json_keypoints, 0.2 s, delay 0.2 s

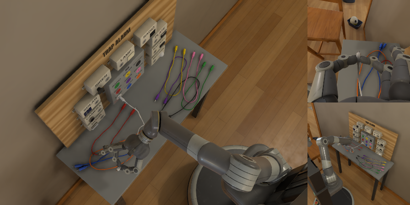R 510 457 96, 3 79 -61, 99 5 11, 5, tips 0 -16 159, 30 95 176, 0 13 161, -30 109 170. Base. Camera 238 573 1490, 25 -29 -92, -70 -71 3
{"arm": {"points": [506.5, 361.9, 169.6, 497.4, 456.1, 94.7, 522.5, 457.4, 97.5], "thumb": [0.0, -15.6, 158.6], "index": [30.3, 95.4, 175.9], "middle": [0.0, 12.9, 161.1], "ring": [-30.3, 108.5, 170.0]}, "base": [0.0, 0.0, 0.000]}

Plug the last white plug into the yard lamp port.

{"arm": {"points": [481.2, 323.9, 233.2, 504.3, 409.7, 152.0, 523.3, 403.7, 153.5], "thumb": [0.0, 3.2, 145.5], "index": [30.3, 94.8, 176.1], "middle": [0.0, -17.1, 139.0], "ring": [-30.3, 108.3, 170.3]}}
